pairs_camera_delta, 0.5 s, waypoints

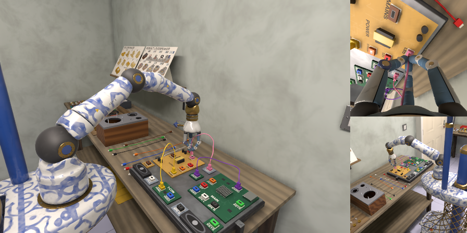R 84 164 1015, -1 98 19, 84 -10 54, 1, tips 0 -9 147, 8 5 147, -6 4 145. Base. Camera 588, 2 -94 -33

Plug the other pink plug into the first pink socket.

position x=-2 y=+2 z=+4 grip=-1 thumb thumb_x=+0 thumb_y=+1 thumb_z=-1 index index_x=-1 index_y=-1 index_z=-1 middle middle_x=+0 middle_y=-1 middle_z=-1 | base forward=+0 left=+0 turn_left=+0.0
